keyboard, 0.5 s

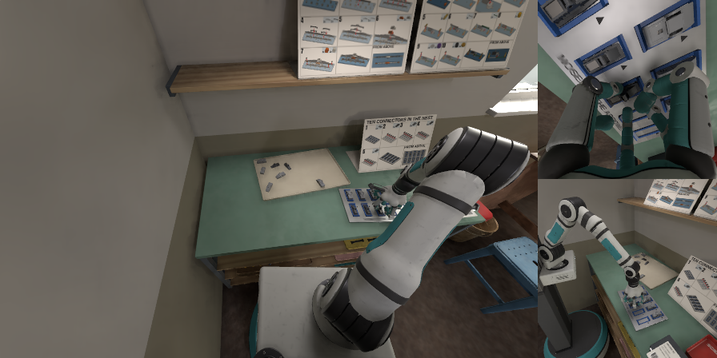R 549 757 458, 1 100 6, 98 -2 20, 33, tips 0 -24 146, 25 -8 108, 14 20 146, -15 20 146, -25 -9 108. Base. Camera 794, 0 77 64, 100 0 0

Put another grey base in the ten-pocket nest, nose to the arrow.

> a51 r27 w37 q2
